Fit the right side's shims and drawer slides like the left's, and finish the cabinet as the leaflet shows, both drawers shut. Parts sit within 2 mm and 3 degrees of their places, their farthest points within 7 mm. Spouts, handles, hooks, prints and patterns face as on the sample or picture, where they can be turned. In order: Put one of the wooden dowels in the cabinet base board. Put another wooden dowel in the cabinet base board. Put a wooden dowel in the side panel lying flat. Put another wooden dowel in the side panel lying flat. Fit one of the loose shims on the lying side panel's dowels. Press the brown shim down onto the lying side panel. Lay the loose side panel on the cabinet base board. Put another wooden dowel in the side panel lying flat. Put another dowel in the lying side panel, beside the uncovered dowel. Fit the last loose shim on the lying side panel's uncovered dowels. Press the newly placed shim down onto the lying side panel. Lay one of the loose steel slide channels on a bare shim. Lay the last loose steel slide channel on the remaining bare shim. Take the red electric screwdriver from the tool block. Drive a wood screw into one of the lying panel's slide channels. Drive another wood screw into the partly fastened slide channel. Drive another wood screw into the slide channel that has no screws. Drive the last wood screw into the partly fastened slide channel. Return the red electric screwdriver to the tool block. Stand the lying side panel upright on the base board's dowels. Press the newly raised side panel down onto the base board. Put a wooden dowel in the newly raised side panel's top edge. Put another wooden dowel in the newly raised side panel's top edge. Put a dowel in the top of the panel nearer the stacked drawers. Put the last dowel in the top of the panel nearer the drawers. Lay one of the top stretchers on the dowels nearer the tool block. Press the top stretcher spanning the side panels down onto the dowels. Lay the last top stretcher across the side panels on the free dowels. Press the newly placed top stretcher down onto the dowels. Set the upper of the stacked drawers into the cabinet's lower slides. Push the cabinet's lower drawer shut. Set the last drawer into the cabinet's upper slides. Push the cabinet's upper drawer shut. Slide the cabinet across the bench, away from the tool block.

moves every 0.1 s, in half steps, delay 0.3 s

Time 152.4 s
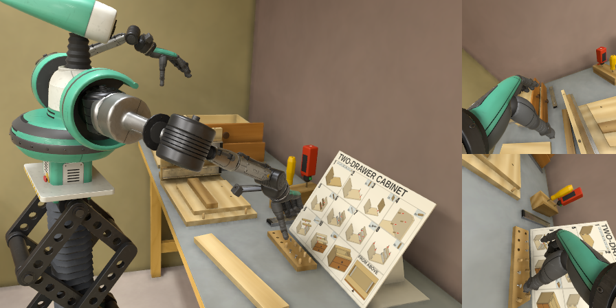C516 R547633537533594499524493597072t515488623i515605624m506544575r490539571l478538563e479553456 L449551676532595498418526449096t515512623i521394624m504394625r487393622l472396602e336547668

R500530503t500512501i500486501
R498536501t500513500i500486500
R500532503t500512500i500487500
R500520500t500513500i500487500
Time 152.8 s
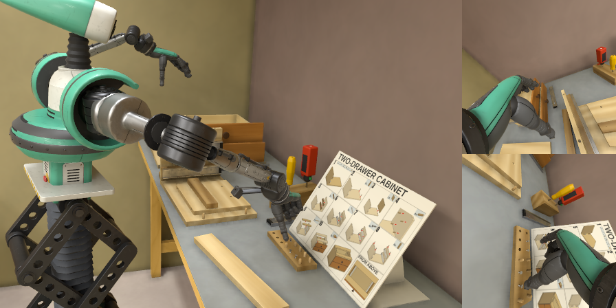C516 R547638537533594499524493597055t515499624i515593625m506544575r490540566l479539560e480553457 L449551676532595498418526449096t515512623i521394624m504394625r487393622l472396602e336547668

Rt500514500i500487500
Rt500512500i500488500
Rt500510500i500488500
Rt500509500i500489500
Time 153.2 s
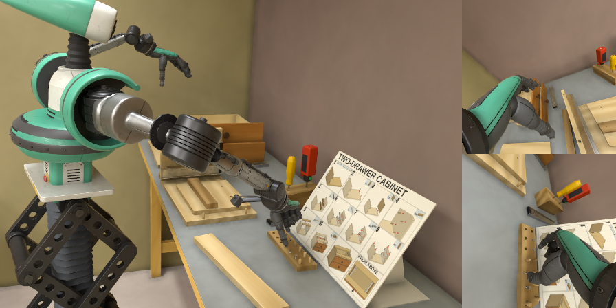C516 R547641537533594499524493597030t515515624i515576625m506544575r490540566l479539560e481554459 L449551676531595498418526449096t515512623i521394624m504394625r487393622l472396602e336547668

Rt500509500i499495500
Rt500509500i500496500
Rt500502499i500495499m500500499r500500499l500500499
Rt500501500i500498500r499500500l499500500
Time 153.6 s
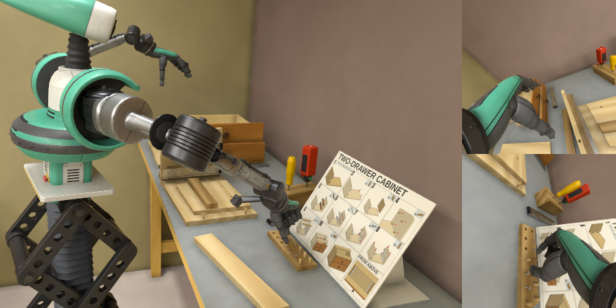C516 R547641537533594499524493597014t515525624i515565625m506544575r490540566l479539560e481554459 L449551676531595498418526449096t515512623i521394624m504394625r487393622l472396602e336547668

Rt500501500i500499500
Rt501506499i501496499m500500499r500500499l500500499
Rt500502500i500500501m500500501r501500500l501500500
Rt500503499i500497499m500499500r500500499l501500500
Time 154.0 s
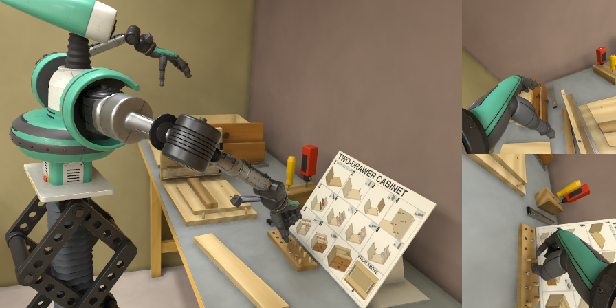C516 R547641537533594499524493597009t515530624i515562625m506544574r490540566l478539560e481554459 L449551676531595498418526449096t515512623i521394624m504394625r487393622l472396602e336547668

Rt499499501i499502501m500500501r500500501
Rt500499501i500502500
hold
R500504500i500501500
R499514498
R500522497
R502522499
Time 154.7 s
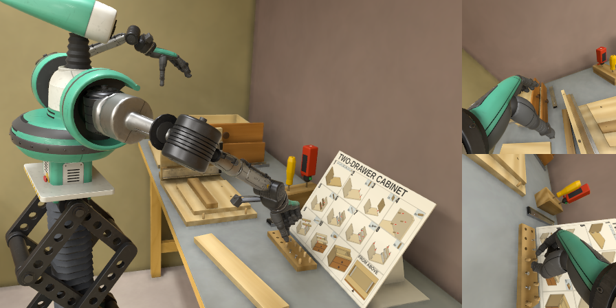C516 R547641537533594499524493597007t515531625i516562625m507544574r490540566l479539559e481554459 L449551676531595498418526449096t515512623i521394624m504394625r487393622l472396602e336547668

R500518500
R498516501
R500510500
hold
